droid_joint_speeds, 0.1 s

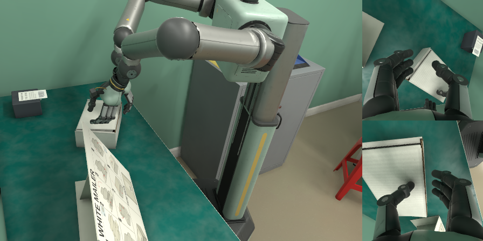R joints 99 11 -119 94 -63 4 -2, 516 -38 908, 4 -1 -100, -99 10 -4, 37, tips 0 -27 144, 23 27 146, 0 28 146, -23 28 146. L joints 108 32 -122 113 -53 -25 -68, 598 134 988, 52 -6 -85, 48 -80 35, 40, tips 0 29 145, 23 -28 146, 0 -28 146, -23 -28 147. Torso joints 792. Base. Camera 498 1056 1622, -19 -80 -57, -98 15 12

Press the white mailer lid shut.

[-0.06, -0.02, -0.02, -0.04, 0.03, -0.04, -0.01, 0.71, 0.000, 0.000, 0.000, 0.000, 0.000, 0.000, 0.000, 0.000, 0.000, 0.000, 0.000, 0.000, 0.00, 0.00, 0.00, 0.00, 0.00, 0.00, 0.00, 0.69, 0.000, 0.000, 0.000, 0.000, 0.000, 0.000, 0.000, 0.000, 0.000, 0.000, 0.000, 0.000, 0.000, 0.000, 0.000, 0.00]
